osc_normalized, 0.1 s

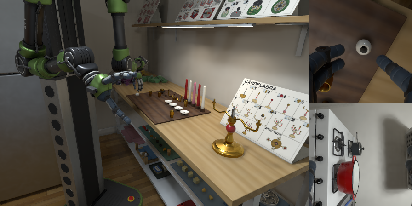R 436 -285 343, 97 -18 -14, 14 -2 99, 126, tips 0 -75 146, 12 74 147, -12 74 147. L -32 600 77, 0 0 -100, -90 43 0, 45, tips 0 32 146, 12 -31 146, -12 -30 147. Base. Camera 728 -748 535, -38 85 -36, 91 41 0

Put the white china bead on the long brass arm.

[0.000, 0.000, 0.000, 0.000, 0.000, 0.000, -1.00, 0.000, 0.000, 0.000, 0.000, 0.000, 0.000, 0.000, 0.000, 0.000, -0.009, 0.006, -0.060, 0.000, 0.000, 0.000, 0.28, 0.000, 0.000, 0.000, 0.000, 0.000, 0.000, 0.000, 0.000, 0.000, 0.000, 0.000, 0.000]
